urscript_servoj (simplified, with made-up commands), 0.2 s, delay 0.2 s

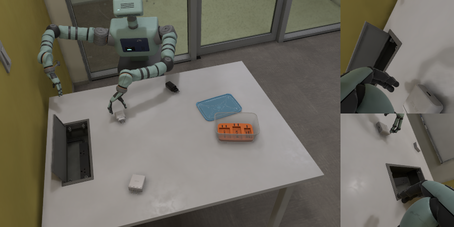R joints 103 106 -90 97 -78 56 127, 546 -446 120, 13 -17 -98, 76 65 -1, 81, tips 13 -11 103, 18 88 105, 3 90 105. L joints 96 23 -57 64 86 -75 8, 666 -59 63, 26 18 -95, -42 91 6, 74, tips 13 4 105, 18 -82 106, 4 -83 105. Torso joints 146. Base. Camera 2006 344 1316, -72 -5 -69, -2 100 -5
right: servoj([1.7908, 1.8526, -1.5711, 1.6987, -1.3617, 0.9727, 2.2203])
right: rq_move(0)
right: set_thumb([0.013, -0.011, 0.103])
right: set_index([0.018, 0.088, 0.105])
right: set_middle([0.003, 0.090, 0.105])
left: servoj([1.6697, 0.4053, -0.9913, 1.1143, 1.5086, -1.3155, 0.1418])
left: rq_move(21)
left: set_thumb([0.013, 0.004, 0.105])
left: set_index([0.018, -0.082, 0.106])
left: set_middle([0.004, -0.083, 0.105])
set_torso([0.146])
set_base([0.000, 0.000, 0.0000])

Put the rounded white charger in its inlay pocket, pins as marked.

right: set_index([0.017, 0.089, 0.105])
right: set_middle([0.003, 0.089, 0.105])
left: servoj([1.6618, 0.4005, -0.9934, 1.1090, 1.4996, -1.3051, 0.1361])
left: set_thumb([0.013, 0.004, 0.104])
set_base([0.000, 0.000, 0.0001])
